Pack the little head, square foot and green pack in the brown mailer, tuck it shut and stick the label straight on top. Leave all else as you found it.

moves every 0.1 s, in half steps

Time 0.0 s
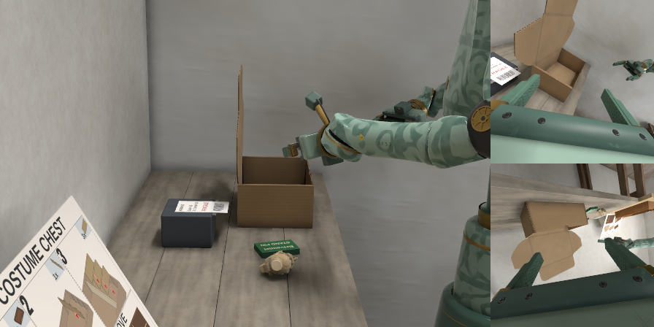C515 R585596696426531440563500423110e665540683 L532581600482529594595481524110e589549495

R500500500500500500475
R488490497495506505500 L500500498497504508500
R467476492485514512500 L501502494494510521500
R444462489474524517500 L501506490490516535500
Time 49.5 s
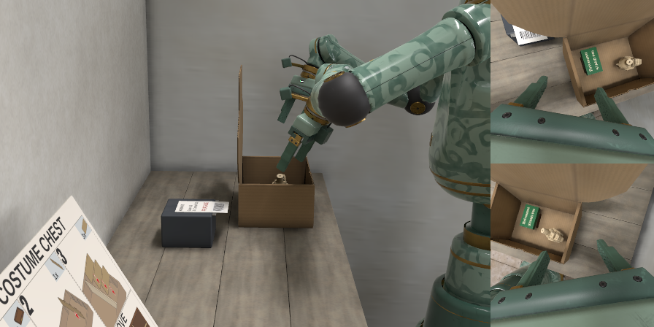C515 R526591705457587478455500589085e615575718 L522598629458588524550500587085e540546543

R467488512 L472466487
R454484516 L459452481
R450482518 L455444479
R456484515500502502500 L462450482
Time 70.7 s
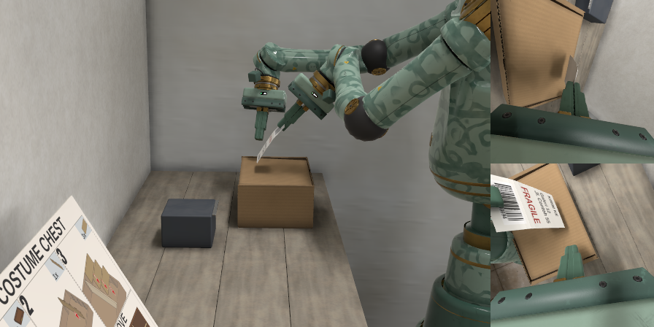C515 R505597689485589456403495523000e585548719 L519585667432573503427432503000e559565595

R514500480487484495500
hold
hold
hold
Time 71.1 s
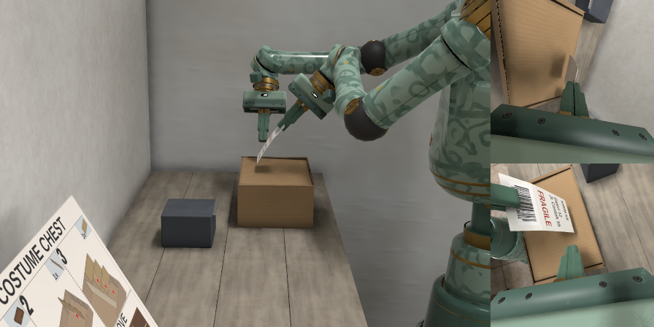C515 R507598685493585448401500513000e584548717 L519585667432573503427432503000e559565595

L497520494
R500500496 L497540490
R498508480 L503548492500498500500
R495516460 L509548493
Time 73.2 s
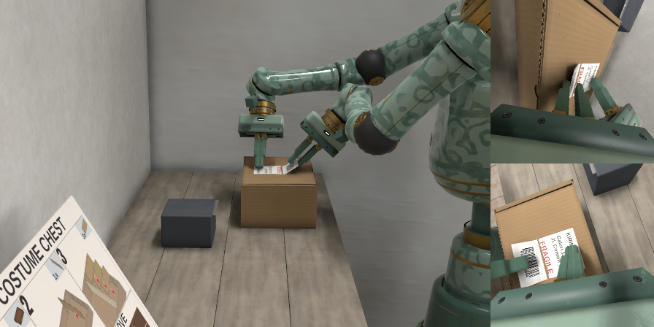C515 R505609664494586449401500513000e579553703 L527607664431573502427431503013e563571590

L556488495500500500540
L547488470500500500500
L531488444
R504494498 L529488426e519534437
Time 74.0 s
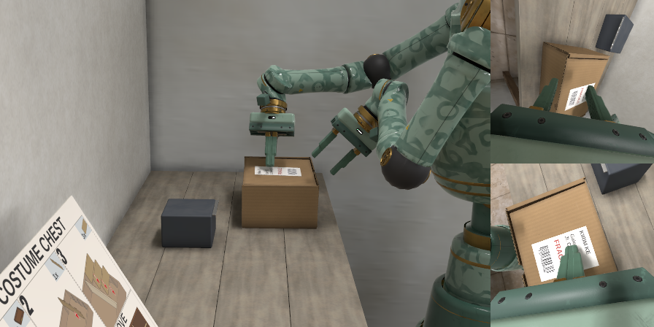C515 R513608664493586450401499513000e585556710 L543602642432573503427432502050e574584572

R522522499 L512494464
R506516499 L504496481
R502506500 L501500494498500500500
R506494499
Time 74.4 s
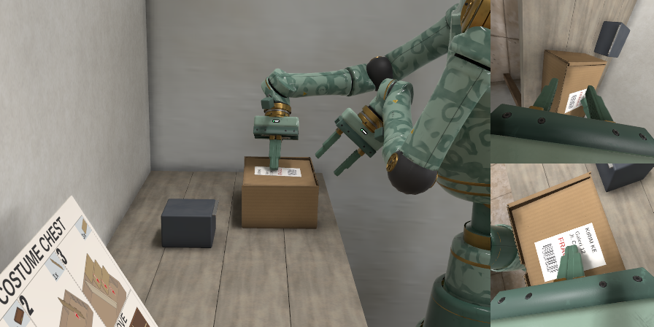C515 R514610663493586449401500513000e587558712 L544601639432573503427432503050e577585568

R514482498
R536484498
R556498497
R544514499
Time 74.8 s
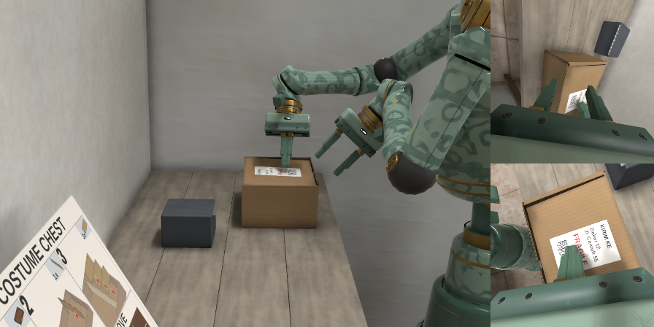C515 R521608663493586450401499513000e593560717 L544601639432573503427432503050e577585568

R522522499
R506516499
hold
hold
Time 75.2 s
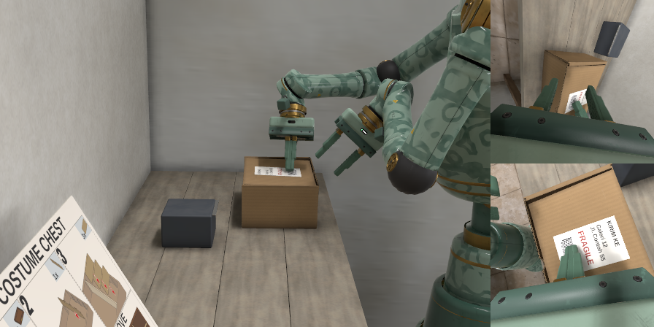C515 R524611663493586449401499513000e595561718 L544601639432573502427432503050e577585568

R500482500
R500456504500500500540
R500434518
R502426534
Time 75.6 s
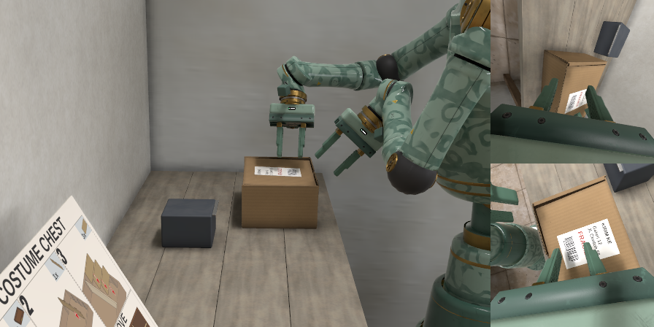C515 R524602665493586449401499513040e594558721 L544601639432573502427432503050e577585568

R501426542
R502430546
R501444538
R501462526
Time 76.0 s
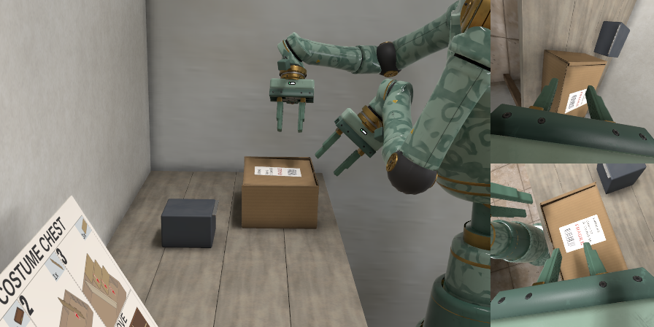C515 R524587674493586449401499513040e595550729 L544601639432573502427432503050e577585568

R502480514
hold
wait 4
R500498498
hold
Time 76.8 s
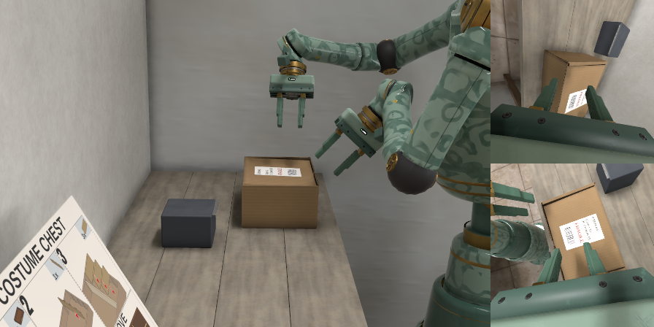C515 R524586675493586449401499513040e595549730 L544601639432573502427432503050e577585568

hold
hold
hold
hold
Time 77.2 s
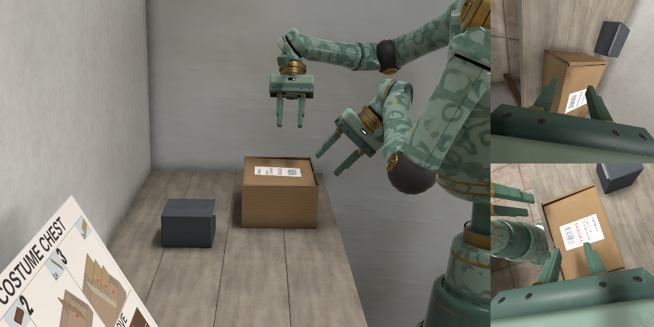C515 R524586675493586449401499513040e595549730 L544601639432573502427432503050e577585569

hold
hold
hold
hold
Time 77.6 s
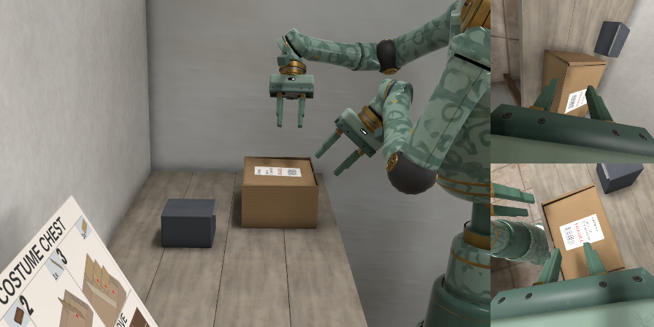C515 R524586675493586449401499513040e595549730 L544601639432573502427432503050e577585569

done
